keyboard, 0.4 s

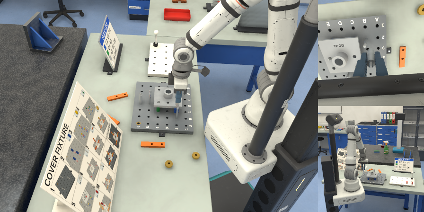R 111 811 872, 0 100 1, -3 1 -100, 15. Base. Camera 1816, 3 70 71, 100 -4 0

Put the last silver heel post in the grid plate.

> d3 f63 s18 x8
